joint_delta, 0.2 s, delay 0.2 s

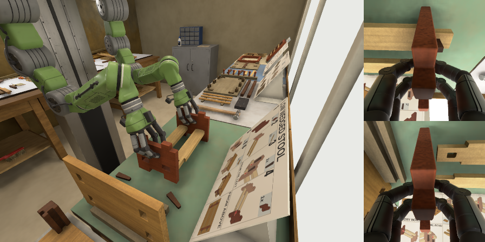R joints -6 -8 29 97 136 114 55, 544 -179 129, 42 -7 -90, 0 100 -7, 11, tips 18 -12 145, 18 15 146, -18 14 145, -18 -13 146. L joints -15 -12 37 84 142 102 73, 544 99 96, 42 -1 -91, 0 100 -1, 11, tips 18 13 145, 18 -14 146, -18 -13 146, -18 13 146. Torso joints 772. Base. Camera 817 -478 485, -42 74 -52, 88 47 -4

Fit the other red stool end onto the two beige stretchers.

R499503463487536433540489t500529482i500456470m500458472r500541470 L501501498497499498500490t500470482i500544469m500544468r500457470 B500500500
